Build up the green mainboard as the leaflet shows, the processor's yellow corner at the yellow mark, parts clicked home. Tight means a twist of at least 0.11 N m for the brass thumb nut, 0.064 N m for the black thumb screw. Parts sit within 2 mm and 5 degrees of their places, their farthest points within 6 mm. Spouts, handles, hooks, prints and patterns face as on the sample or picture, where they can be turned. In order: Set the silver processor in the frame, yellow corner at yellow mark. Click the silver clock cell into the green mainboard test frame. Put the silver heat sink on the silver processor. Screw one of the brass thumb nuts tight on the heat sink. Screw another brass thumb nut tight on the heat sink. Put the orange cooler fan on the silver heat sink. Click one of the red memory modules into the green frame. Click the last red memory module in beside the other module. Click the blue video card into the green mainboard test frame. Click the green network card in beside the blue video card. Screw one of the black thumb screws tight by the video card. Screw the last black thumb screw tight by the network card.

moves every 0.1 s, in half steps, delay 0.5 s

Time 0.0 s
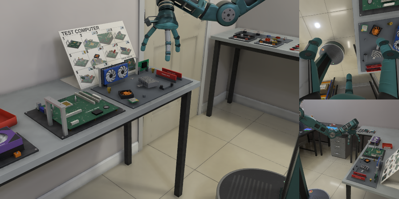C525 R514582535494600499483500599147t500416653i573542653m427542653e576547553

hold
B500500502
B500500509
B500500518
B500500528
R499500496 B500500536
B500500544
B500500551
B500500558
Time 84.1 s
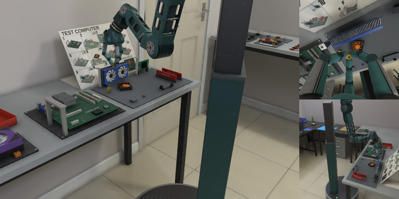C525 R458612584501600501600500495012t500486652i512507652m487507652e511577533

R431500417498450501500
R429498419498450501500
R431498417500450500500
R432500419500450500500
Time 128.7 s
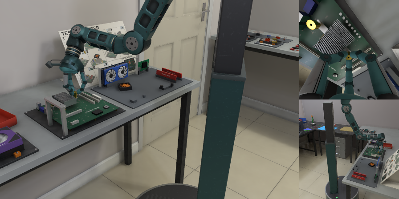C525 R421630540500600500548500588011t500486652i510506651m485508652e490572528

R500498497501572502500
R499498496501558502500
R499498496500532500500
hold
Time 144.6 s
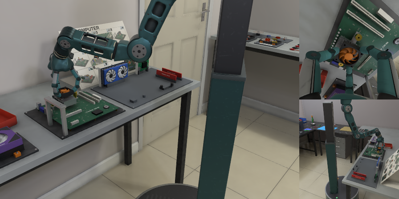C525 R412624529499600501574501433062t500463651i535520652m465520652e492574515

R500508500i468490488m532491489
R500506500t500513496i468490488m532491488
Ri467490488m533490488
R500506500500500500500i467490488m533491488
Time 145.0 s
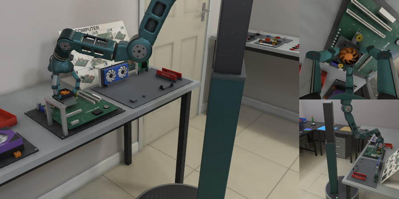C525 R412626529499600501574501433062t500463651i535520652m465520652e492574514

Ri468491488m532491489
R500500500i468491489m532491489
Ri468491488m532491488
Ri468491488m532491488
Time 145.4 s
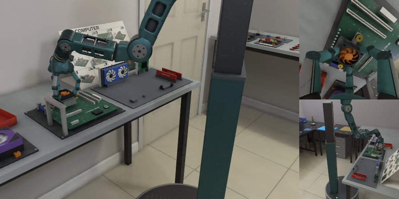C525 R412627529499600501574502433062t500463651i535520652m465520652e492574514

Ri468491488m533491488
Ri468491488m532491489
Ri468491488m532492489
R500502500i468491488m532492489
R500504500i468491488m532492488
R500508500i468491488m533491488
R500512500i468491489m532492489
R500516500i469492490m531492490
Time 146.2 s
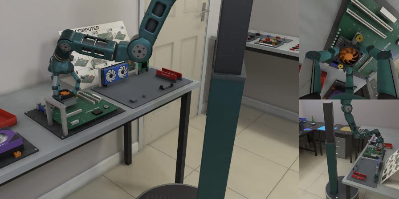C525 R412627529499600501574502433062t500463651i535520652m465520652e492574514

R501518502i469492490m532492490
R501522502t500512497i468492489m533492489
R500526500i467491488m532492489
R502528499t500517495i473485490m527485490
R501522502
R501514502
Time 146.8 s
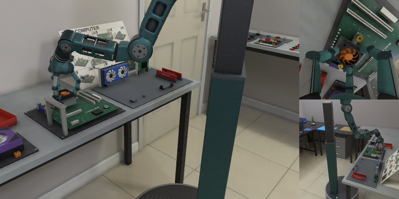C525 R412627529498600501574502433062t500463651i535520652m465520651e492574514

R500508500
R500504500
R503502500
hold
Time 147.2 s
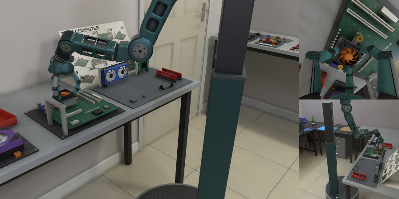C525 R412627529498600501574502433062t500463651i535520651m465520651e492574514

hold
Rt500510497i485491496m515491496
Rt500501500i498499500m502499500
Rt500499500i501500500m499500500
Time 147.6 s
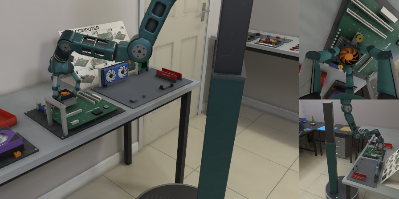C525 R412627529499600501574502433062t500463651i535520651m465520651e492574514

Rt500499500i501501500m499501500
Rt500498500i501501500m499501500
Rt500498500i502501500m499501500
R500502500t500492500i505503500m495503500
Rt500492501m494503501
hold
Ri501501501m499500501
R500498500
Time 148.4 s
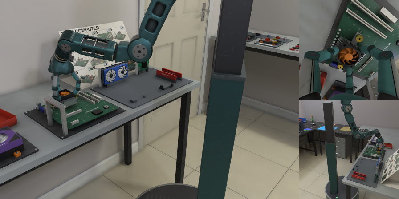C525 R412627529499600501574502433067t500460651i537521652m462522652e492574514

R500494500
R500490500
R500484500
R500480500
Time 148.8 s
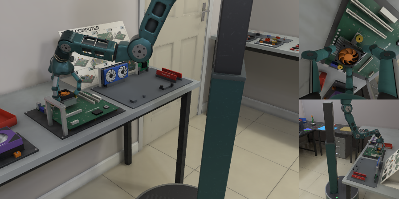C525 R413628529499600501574501433080t500453652i542524652m457525653e492574514

R500482500
R500486500
R500494500
hold
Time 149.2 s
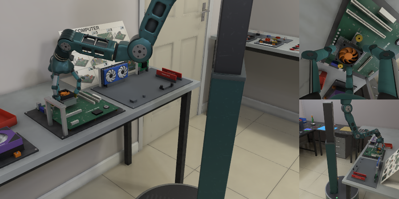C525 R413626529499600501574501433080t500452652i542524653m458524653e492574514

hold
R505486506500502503500t500505500i496497500m504497500
R514472517501506507500t500511500i491495500m509495500
R539476543503518516500t500512500i489494500m511494500
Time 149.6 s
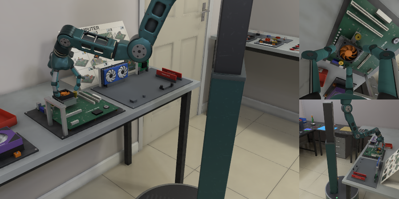C525 R413622529499600501574502433080t500452652i542524653m458524653e492574514

R562486568505528525500t500512500i489494500m511494500
R574494579505534527500t500512500i489494500m511494500
R577500579506534526500t500512500i489494500m511493500
R576504578508534525500t500503499i495497498m506497498
R577504576508536522500t500512496i484491493m516491493
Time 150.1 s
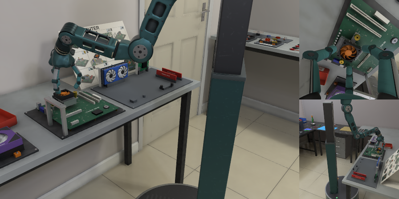C525 R414619531496600501573504431071t500457652i538522653m461522653e494575515

R577504574510536518500t500502500i497498500m503498500
R579504572509534514500t500509497i490494496m510494496
R580504574506534508500t500497502i505503503m496503503
R580502571505536506500t500504499i495497498m506497498
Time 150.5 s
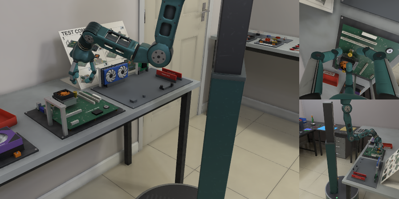C525 R428617547478597508552518417041t500473653i525515653m474515653e513579515

R582502570503536503500t500496502i505503503m495503503
R582502570502534499500
R584504566500534497500
R585504564497536497500
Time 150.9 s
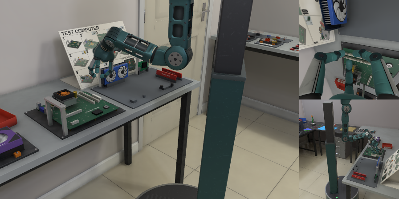C525 R445618564468592521525529408023t500479651i517510650m483510650e529580511

R586502566496536495500
R586502566492536494500
R587504563488534492500
R588502562482534491500
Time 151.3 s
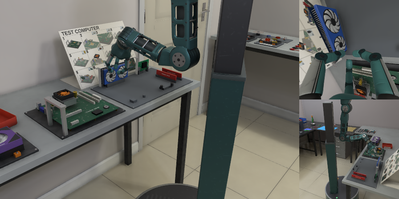C525 R463618580472591530499531405025t500478652i518510651m482510652e532579507

R590502560478534492500
R590504560475534492500
R590508558475534492500
R586510553474532493500
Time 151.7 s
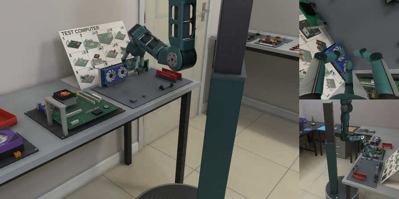C525 R483619594482593533474528407028t500477652i520511652m480511652e528580507

R573514543476526496500
R557518533482520497500
R538520520487514497500
R522518510493508498500
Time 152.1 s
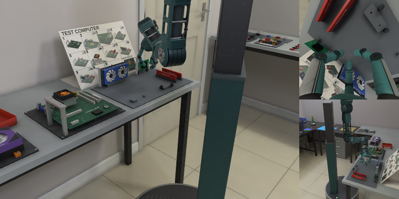C525 R503620607494598520452515413029t500477652i520511652m480511652e521580520

R509516505
R503512503500502500500
R500506500
hold
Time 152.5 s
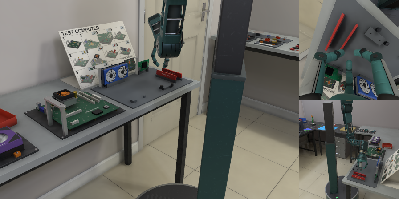C525 R520623616499600503436502423029t500477652i520511652m480511652e519577537

hold
hold
hold
R502504499
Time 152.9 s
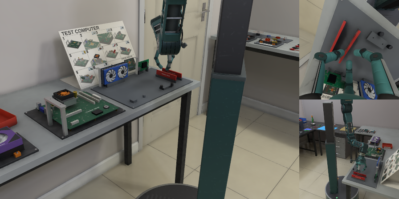C525 R523627618500600500433499426029t500477652i520511652m480511652e520576540

R506510498
R506516498
R503520497502500499500
R502522499
R499522498
R498516501
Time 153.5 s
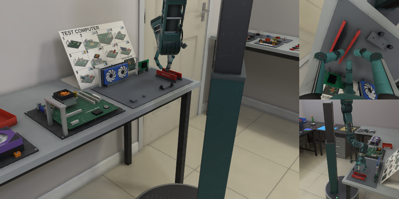C525 R523628618500600500433500426029t500477652i520511652m480511652e520576540

R500512500
hold
hold
R500500500
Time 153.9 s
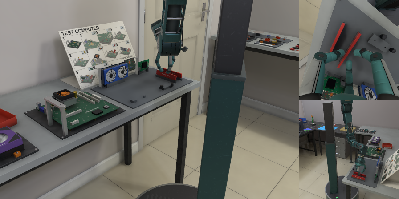C525 R524632617500600500433500426029t500477652i520511652m480511652e520576539

hold
Rt500502500i498499500m502499500
Rt500504500i496498500m504498500
hold
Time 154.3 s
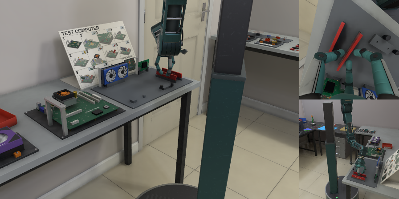C525 R524635617500600500433500426029t500477652i520511652m480511652e520576539

Rt500504500i496498500m504498500
Rt500504500i496498500m504498500
Rt500504500i496498500m504498500
Rt500504500i496498500m504497500
Rt500504500i496498500m504497500
Rt500502500i496497500m505497500
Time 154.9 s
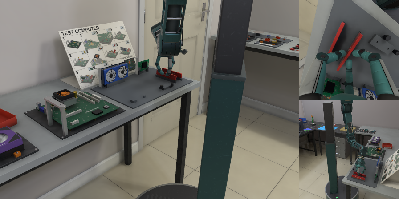C525 R524635617500600500432500426021t500481652i516509652m483510652e520576539

Rt500499500i499500500m505497500
Rm506497499
Rm507496499
Rt500506497i493496496m508495495
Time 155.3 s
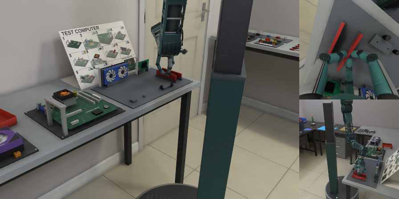C525 R524635617500600500432500426012t500485652i513507653m487507653e520576539

Rt500516492i481489488m520489486
Rt500525486i471483478m529483475
Rt500526484i472484476m530482472
Rm530483473
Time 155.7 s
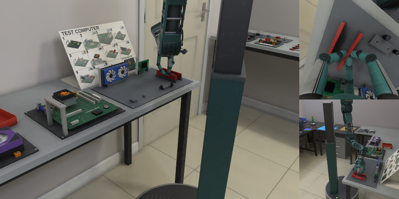C525 R524634618500600500433500426010t500484653i511507653m490506654e520576539

R501496502
R501492502m529483474
R501486502
R501482502
